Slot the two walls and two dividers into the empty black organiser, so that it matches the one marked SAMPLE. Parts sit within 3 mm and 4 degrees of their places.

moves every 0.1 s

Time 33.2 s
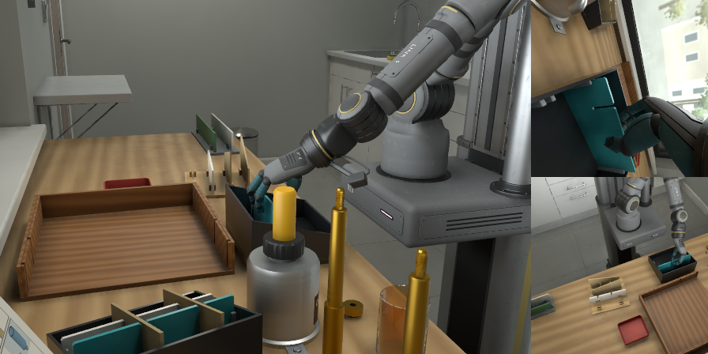C517 R500579471475587542406489467017t513525605i518554606m503554605e592489483

R498478502
R496464509
R492458520500501500500
R486466536501502498500
R480479551501503497500
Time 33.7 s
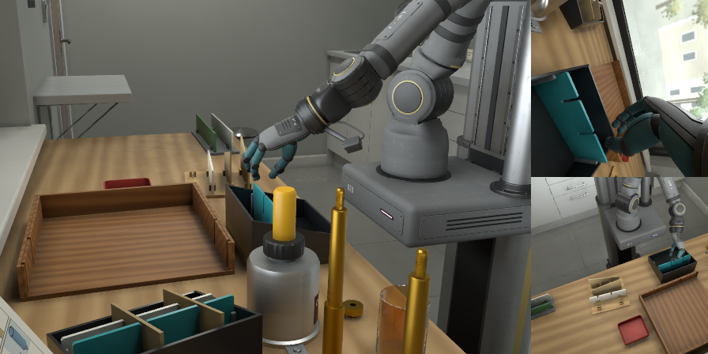C517 R498565477476588542406490467017t513525605i517554606m503554605e590480496

R475491561501504496500e485489522
R474497564501504496500e483492516
R474499565501505496500e480493513
R474500565502505496500e478493513
R474500566502505496500
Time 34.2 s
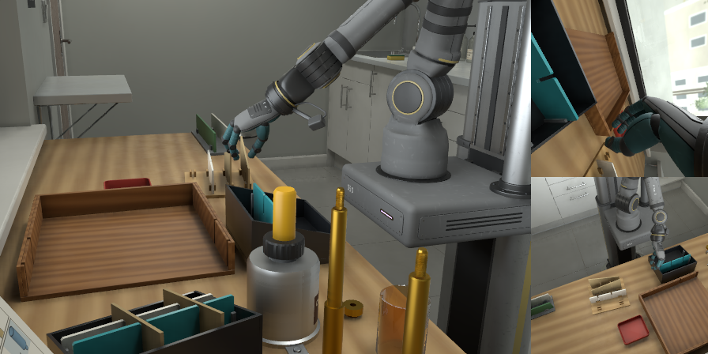C517 R487564503484588544404496473017t513525605i517554606m503554605e582476504

R474500566501504496500
R474499565501504496500
R474499565501504496500
R474499565502505496500
R474500565501505496500
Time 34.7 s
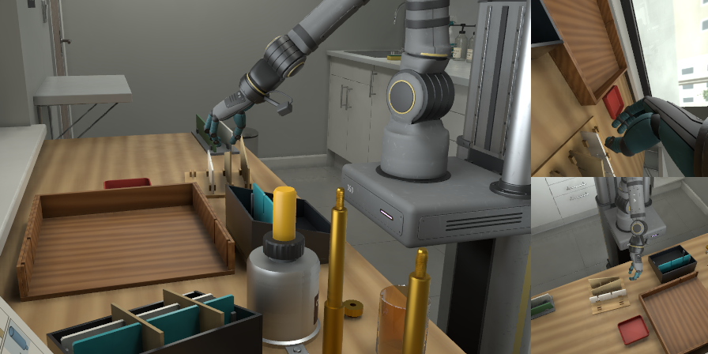C517 R477564530492588546402503479017t513525605i517554606m503554605e570474515

R475501565501505496500
R475504563501504496500
R477514558501504497500
R481525550501503498500e473519557
R487530534e477520548
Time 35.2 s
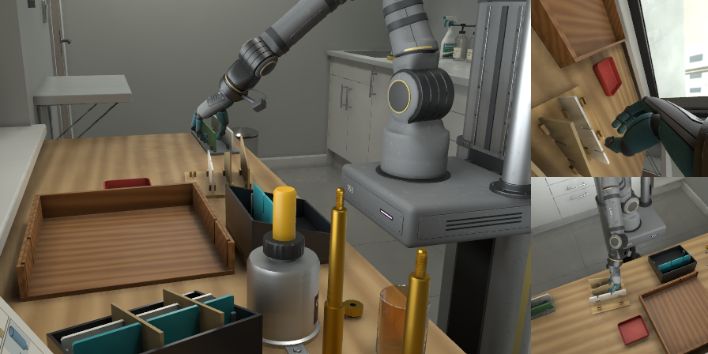C517 R468569553500588547402508484017t513525605i517554606m503554605e558477538

R492527518
R496518507
R498510501
R499505500
hold
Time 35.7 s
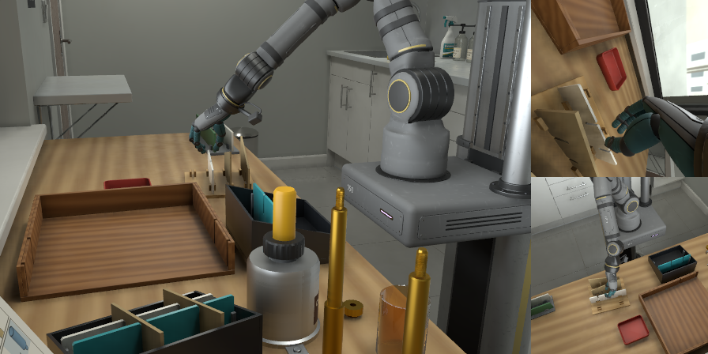C517 R467576557499588547401508485017t513525605i517554606m503554605e553482547

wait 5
R500499499
hold
hold
R500500500
hold
hold
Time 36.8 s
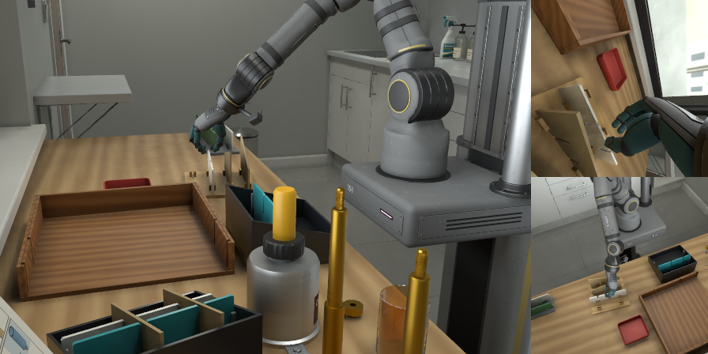C517 R467576556499588547401507485017t513525605i517554606m503554605e553482547

R500506500e498505508
R500512500e496509515
R500518500
R500519501
R500519501
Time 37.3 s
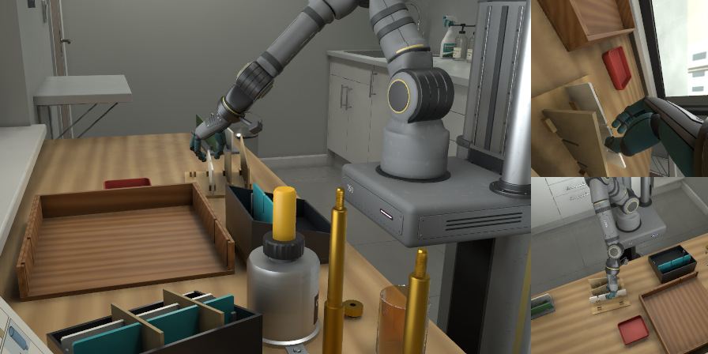C517 R467581557500588547401508485017t513525605i517554606m503554605e552485551

R500517500
hold
R499506499
hold
hold
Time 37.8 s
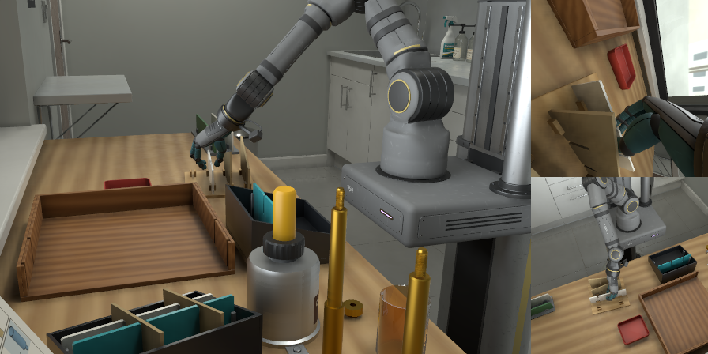C517 R467585557499588547401507485017t513525605i517554606m503554605e549488555

R500500500
hold
R500500500500499501500t500505500i500493500m500495500
R500499501500498503500
R501500501499496505500t500505500i500493500m500494500
R502500501499496507500t500505500i500492500m500494500
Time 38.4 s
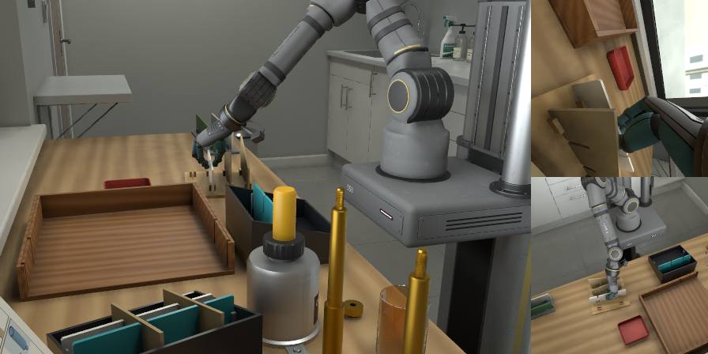C517 R467585557495588547402504482006t513530605i518548606m503549606e550488555

R502500500499496506500t500505500i500493499m500494500
Rt500505500i500495499m500494500
Rt500503498m500499499
Rt500508496i499494497m500500498
Rt501512495i499491496m500499497
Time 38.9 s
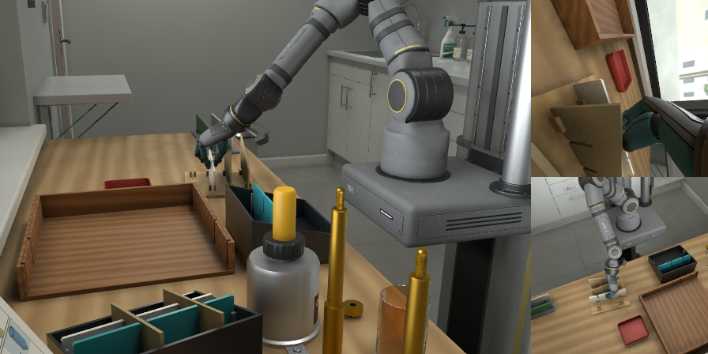C517 R467585557490588546402499480000t513532604i517545606m503545605e553489558

Rt501511496m500498499
hold
hold
R499489500e505491489
R500476500499500501500e510482477
R501460499e518470458
